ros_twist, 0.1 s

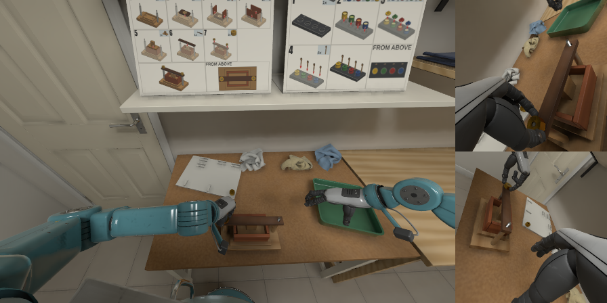R 413 -266 192, 0 0 -100, 42 91 0, 96, tips 15 -12 123, 21 106 124, 4 106 125. L 348 63 147, 0 0 -100, -92 40 0, 12, tips 13 -28 125, 19 -65 125, 7 -45 69. Base. Head 11 43. Camera 125 15 686, 72 13 -68, 18 -98 0

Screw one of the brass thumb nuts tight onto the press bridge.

right_twist: {linear: {x: 0.000, y: 0.000, z: 0.000}, angular: {x: 0.00, y: 0.00, z: 0.00}}
right_gripper: {position: 0.096}
right_thumb: {thumb_x: 0.000, thumb_y: 0.000, thumb_z: 0.000}
right_index: {index_x: 0.000, index_y: 0.000, index_z: 0.000}
right_middle: {middle_x: 0.000, middle_y: 0.000, middle_z: 0.000}
left_twist: {linear: {x: 0.000, y: 0.000, z: 0.000}, angular: {x: 0.00, y: 0.00, z: 0.00}}
left_gripper: {position: 0.017}
left_thumb: {thumb_x: 0.003, thumb_y: 0.012, thumb_z: -0.003}
left_index: {index_x: 0.001, index_y: -0.011, index_z: 0.000}
left_middle: {middle_x: 0.000, middle_y: 0.000, middle_z: 0.000}
cmd_vel: {linear: {x: 0.000, y: 0.000}, angular: {z: 0.00}}
head: {pan: 0.00, tilt: 0.00}
